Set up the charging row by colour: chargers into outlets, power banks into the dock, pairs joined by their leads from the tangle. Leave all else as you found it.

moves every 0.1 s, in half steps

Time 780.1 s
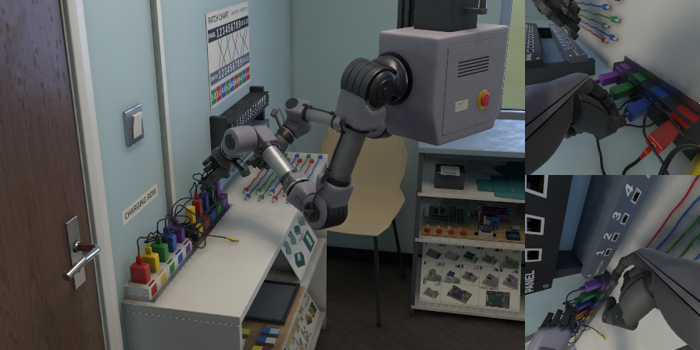C520 R487662741446508416453580538009t516529608i522563609m505544574r489540566l473538559e584626715 L451664695423563502477474406000t525462624i521449619m505448624r489468567l474468561e535657624

hold
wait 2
Lm500506494
hold
hold
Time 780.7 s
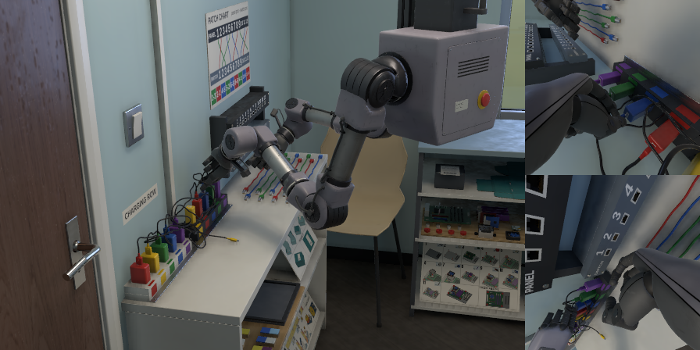C520 R487662741446508416453580538009t516529608i522563609m505544574r489540566l473538559e584626715 L451664695423563502477474406000t525463624i521449619m505453619r489468567l474468561e535657624

hold
hold
Lm500502499
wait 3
L502510499
L501514497
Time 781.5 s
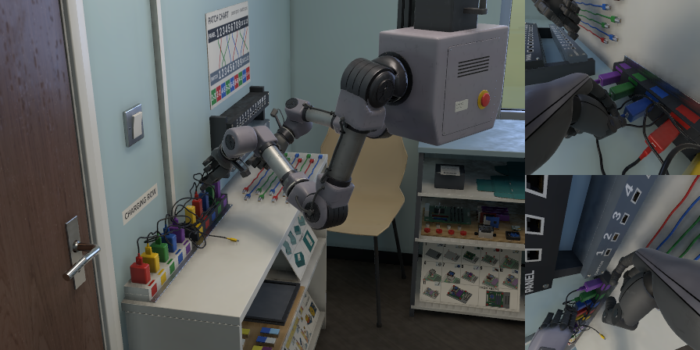C520 R487662741446508416453580538009t516529608i522563609m505544574r489540566l473538559e584626715 L451664695423563502477474406000t525463624i521449619m505454618r489468567l474468561e535657624

L501516497
L502518496
hold
hold
hold
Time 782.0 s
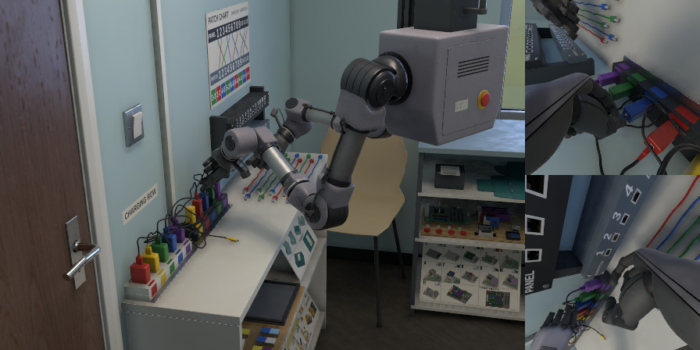C520 R487662741446508416453580538009t516529608i522563609m505544574r489540566l473538559e584626715 L451665695422563502477474406000t524463624i521449619m505454618r489468567l474468561e535657623

L501518497
L500520496
L501522494
L501520494
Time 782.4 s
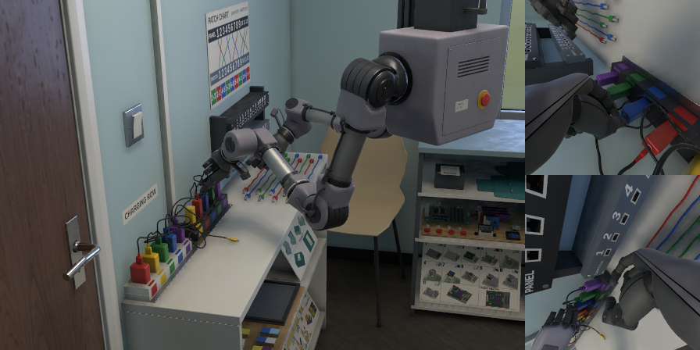C520 R487662741446508416453580538009t516529608i522563609m505544574r489540566l473538559e584626715 L451666695422563502477474406000t524463624i521449619m505454618r489468567l474468561e536658623

L501522494
L501526494
Lm500499500
hold
